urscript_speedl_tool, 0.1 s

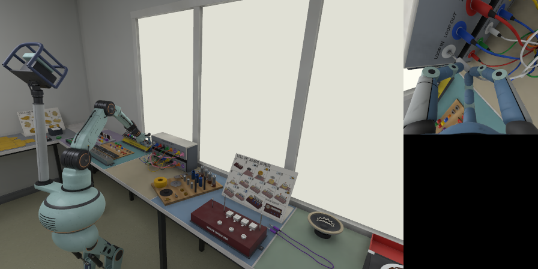R -459 708 1828, 42 81 41, -49 58 -65, 10, tips 0 -24 146, 6 3 142, -8 0 143. Base. Camera 857, 1 31 95, 100 -2 0

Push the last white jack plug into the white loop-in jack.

speedl(in_tool([0.000, 0.000, 0.000, 0.00, 0.00, 0.00]), a=5)
rq_move(240)
set_thumb([0.000, -0.012, 0.015])
set_index([0.000, 0.000, 0.000])
set_middle([0.000, 0.000, 0.000])
set_base([0.000, 0.000, 0.00])
